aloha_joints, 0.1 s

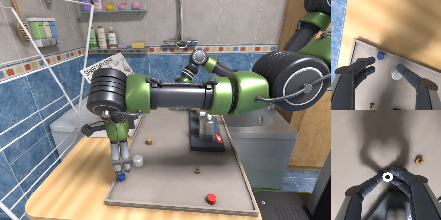R joints 0 18 99 23 -84 147, 613 -178 28, 0 0 -100, -79 -61 0, 12, tips 0 -13 145, 12 16 146, -12 16 147. L joints 9 56 38 40 -87 99, 774 260 60, 0 0 -100, 30 -95 0, 46, tips 0 32 145, 12 -32 147, -12 -31 146. Torso joints 533. Base. Camera 606 650 406, 11 -90 -43, -99 -11 -3
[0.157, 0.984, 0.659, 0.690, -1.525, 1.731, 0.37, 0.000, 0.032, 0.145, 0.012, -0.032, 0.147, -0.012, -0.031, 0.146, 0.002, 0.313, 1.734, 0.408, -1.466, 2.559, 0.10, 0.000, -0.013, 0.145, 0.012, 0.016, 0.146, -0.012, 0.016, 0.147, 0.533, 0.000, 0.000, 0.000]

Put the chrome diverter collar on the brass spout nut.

[0.157, 0.984, 0.659, 0.690, -1.525, 1.731, 0.37, 0.000, 0.032, 0.145, 0.012, -0.032, 0.147, -0.012, -0.032, 0.146, 0.002, 0.313, 1.736, 0.408, -1.469, 2.560, 0.00, 0.000, -0.008, 0.143, 0.012, 0.012, 0.145, -0.012, 0.009, 0.145, 0.533, 0.000, 0.000, 0.000]
